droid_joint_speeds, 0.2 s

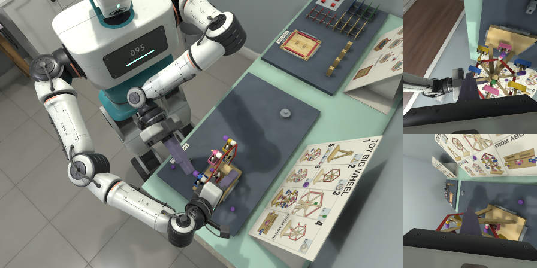R joints 74 14 -64 43 -58 83 8, 570 28 186, -22 84 -50, 12 -48 -87, 0. L joints 111 -8 -112 112 -135 94 -20, 483 -74 226, 90 -2 -44, -23 83 -50, 0. Torso joints 361. Base. Camera 744 -178 972, -39 24 -89, 60 80 -5

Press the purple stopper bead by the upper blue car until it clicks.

[0.00, 0.00, 0.00, 0.00, 0.00, 0.00, 0.00, 1.00, 0.00, 0.02, -0.01, -0.01, -0.01, -0.03, -0.01, 1.00, 0.000, 0.000, 0.000, 0.00]
